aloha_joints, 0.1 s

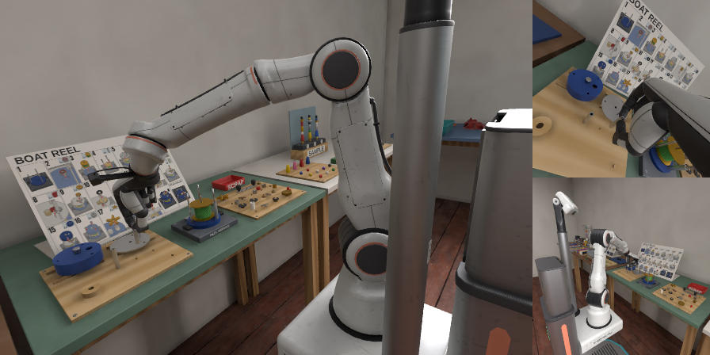R joints -34 4 107 -50 48 48, 596 266 83, 7 -1 -100, 99 -7 7, 0, tips 24 52 154, 26 80 156, 9 63 90, -14 60 80, -31 59 73. Torso joints 365. Base. Camera -160 533 426, 66 -69 -30, -74 -67 -8
[-0.587, 0.066, 1.874, -0.880, 0.829, 0.846, 0.00, 0.024, 0.052, 0.154, 0.026, 0.080, 0.156, 0.009, 0.063, 0.090, -0.014, 0.060, 0.080, -0.031, 0.059, 0.073, 0.365, 0.000, 0.000, 0.000]

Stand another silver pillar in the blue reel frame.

[-0.515, 0.001, 1.864, -0.797, 0.856, 0.687, 0.00, 0.025, 0.057, 0.152, 0.027, 0.076, 0.153, 0.009, 0.063, 0.090, -0.014, 0.060, 0.080, -0.030, 0.059, 0.073, 0.365, 0.000, 0.000, 0.000]
